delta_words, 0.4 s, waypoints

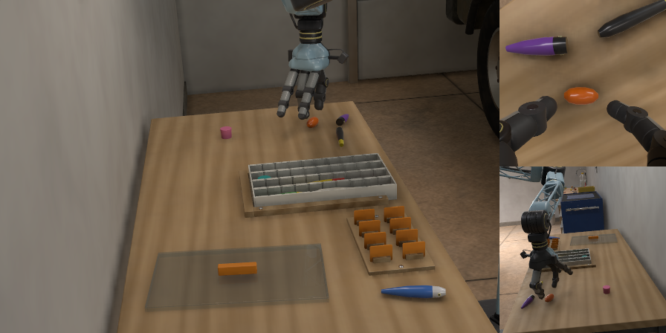R 122 665 1992, -2 100 -6, -48 -6 -87, 60, tips 0 -43 176, 30 124 157, 0 40 178, -30 125 157. Camera 723, -3 38 92, 100 7 0

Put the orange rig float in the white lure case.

R left 2 down 29 near 1 tipaway 0 close 1t500501500i500501500m500499500r500500500
